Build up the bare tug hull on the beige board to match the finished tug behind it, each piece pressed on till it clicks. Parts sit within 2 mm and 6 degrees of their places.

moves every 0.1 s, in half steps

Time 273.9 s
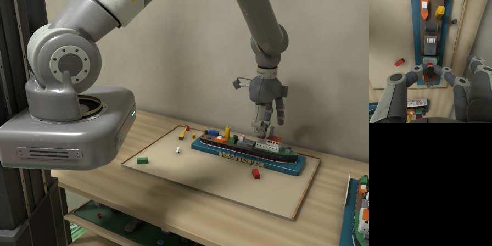C523 R561612509503600505550494586009t500483675i530594676m500515677r470594677e508475456

R500504500504500501500
R500508500506500502500
R500510500
R499508502502498501500
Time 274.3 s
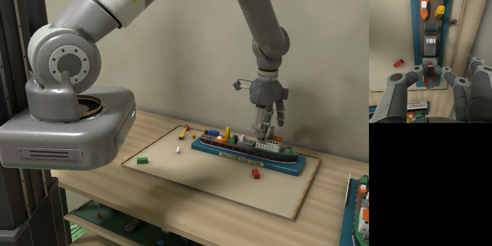C523 R561614509503600508551492586009t500483675i530594676m500515677r470594677e509476454

R499508502
R501506498
hold
R500504500
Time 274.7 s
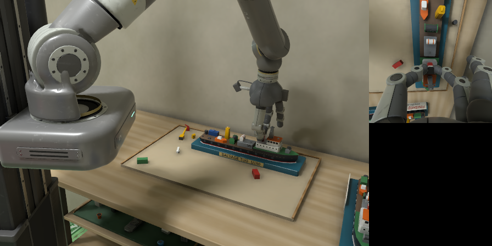C523 R561615509502600508550492586009t500483675i530594676m500515677r470594677e510477454

hold
hold
R500506500
R500510500
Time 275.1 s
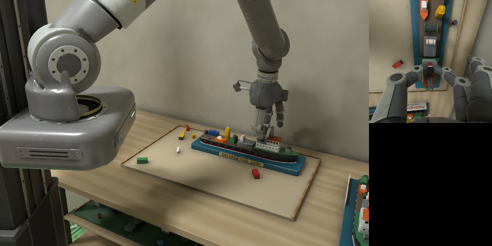C523 R561615510502600508550492586009t500483675i530594676m500515677r470594677e510477454

R500514500
R500518500
hold
hold
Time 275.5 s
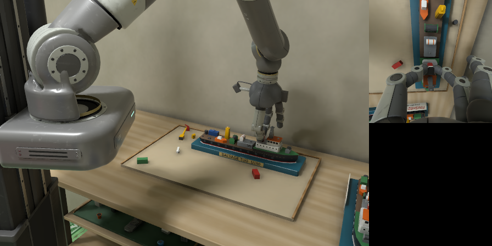C523 R561616509502600508550491586009t500483675i530594676m500516677r470594677e510477455

hold
R500506500t500509496m500485494
R500498500t500499500m500499500
Rt500499500m500501500
R500500500t500498500m500503500
